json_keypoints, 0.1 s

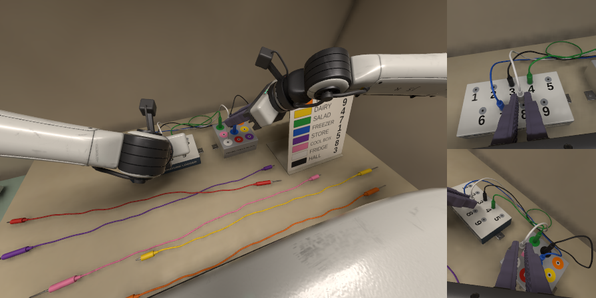R 479 -170 1008, 60 38 -71, 61 -79 9, 12. L 499 37 941, 71 0 -71, 1 -100 0, 12. Base. Camera 143 -26 1303, 61 -22 -76, -34 -94 0
{"right": {"points": [407.2, -215.7, 1093.1, 469.3, -158.0, 1006.7, 488.5, -182.9, 1009.6]}, "left": {"points": [414.1, 36.4, 1025.8, 499.0, 20.8, 940.9, 498.8, 52.5, 940.8]}, "base": [0.0, 0.0, 0.000]}

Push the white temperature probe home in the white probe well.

{"right": {"points": [406.1, -214.9, 1086.8, 470.9, -161.9, 1000.2, 483.2, -177.6, 1002.2]}, "left": {"points": [415.5, 36.8, 1017.3, 500.8, 26.1, 933.0, 500.7, 46.1, 932.7]}, "base": [-0.2, 0.2, 0.000]}
